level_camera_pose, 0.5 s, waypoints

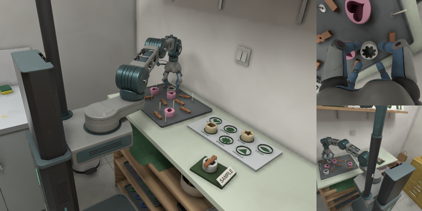R 109 645 1520, 0 100 0, 76 0 65, 70, tips 0 -45 158, 45 0 157, 0 45 157, -44 0 157. Base. Camera 713, 1 47 88, 100 -3 0
R527661630500600500576500565070t500500500i500500500m500500500r500500500 B500500500

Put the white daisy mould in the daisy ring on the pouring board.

R527668630500600500576500565055t500509499i492500500m500493500r508500500
